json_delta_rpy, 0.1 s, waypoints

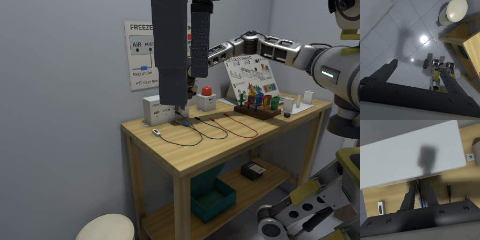R 584 -286 74, 30 -23 -93, -63 -78 -1, 25. L 386 410 345, 0 0 -100, 0 -100 0, 110. Base. Camera 341 621 382, 24 -90 -37, -97 -25 -2

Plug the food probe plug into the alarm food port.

{"right": {"position": {"x": -48.1, "y": -17.0, "z": 8.4}, "rotation": {"roll": 0.2, "pitch": 0.3, "yaw": -0.3}}, "left": {"position": {"x": -0.9, "y": 0.4, "z": 0.7}}, "base": {"forward": 0.4, "left": -0.3, "turn_left": 0.0}}
